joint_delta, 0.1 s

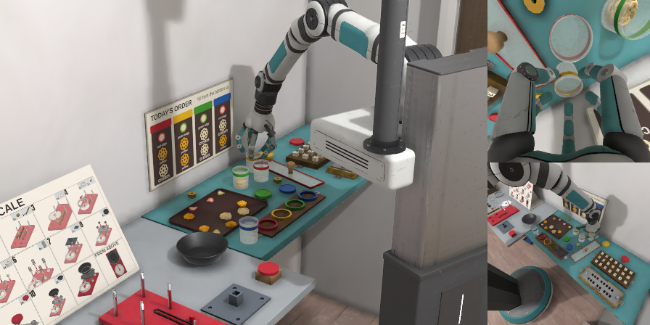R joints 4 73 62 10 34 -35, 771 -20 78, 20 8 -98, 90 39 21, 61, tips 0 -38 146, 36 -12 147, 23 31 147, -22 31 147, -37 -12 147. Torso joints 835. Base. Camera -1065 1154 971, 78 -48 -40, -53 -85 -1

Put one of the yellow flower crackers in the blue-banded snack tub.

R501471528500503499500t500500500i500500500m500500500r500500500l501500500
